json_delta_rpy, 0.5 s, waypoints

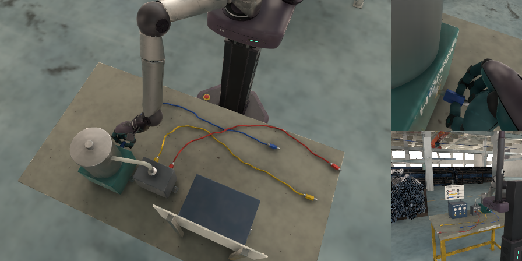R 616 -269 46, 41 -1 -91, -2 -100 0, 4, tips 18 33 106, 19 59 106, 7 46 62, -10 43 56, -22 42 50. Base. Camera 904 217 1209, -37 -19 -91, -40 91 -3

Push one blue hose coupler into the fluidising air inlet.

{"arm": {"position": {"x": 3.6, "y": -0.1, "z": 1.0}, "rotation": {"roll": 0.0, "pitch": 0.5, "yaw": 0.1}, "grip": 0.00, "thumb": {"thumb_x": 3.5, "thumb_y": 19.2, "thumb_z": -11.2}, "index": {"index_x": 3.3, "index_y": -17.0, "index_z": -9.9}, "middle": {"middle_x": 0.0, "middle_y": 0.0, "middle_z": 0.1}, "ring": {"ring_x": -0.1, "ring_y": 0.2, "ring_z": -0.1}, "little": {"little_x": 0.0, "little_y": 0.0, "little_z": 1.0}}}
